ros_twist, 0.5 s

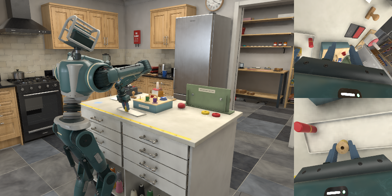R 407 -35 35, 32 0 -95, 2 -100 0, 32. L 544 198 199, 50 -26 -83, 87 19 46, 40. Base. Camera -676 -1271 512, 71 66 -23, 68 -73 0

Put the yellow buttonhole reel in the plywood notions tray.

right_twist: {linear: {x: 0.018, y: 0.002, z: 0.058}, angular: {x: 0.00, y: 0.00, z: 0.00}}
right_gripper: {position: 0.021}
left_twist: {linear: {x: 0.000, y: 0.000, z: 0.000}, angular: {x: 0.00, y: 0.00, z: 0.00}}
left_gripper: {position: 0.040}
cmd_vel: {linear: {x: 0.000, y: 0.000}, angular: {z: 0.000}}
